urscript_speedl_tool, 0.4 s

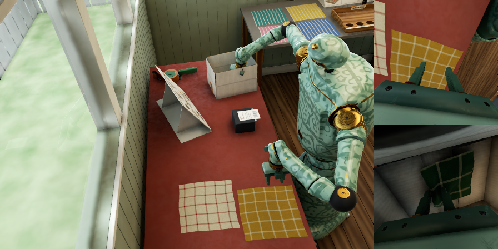R 178 1315 1708, -18 98 3, -96 -17 -21, 27. L 259 1242 871, 1 100 1, 100 -1 9, 50. Base. Camera 1353, -8 70 71, 99 11 0

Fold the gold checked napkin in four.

speedl(in_tool([-0.002, -0.006, -0.065, 0.21, 0.01, -0.01]), a=5) # right
rq_move(186) # right
speedl(in_tool([0.000, 0.000, 0.000, 0.00, 0.00, 0.00]), a=5) # left
rq_move(139) # left
set_base([0.000, 0.000, 0.000])
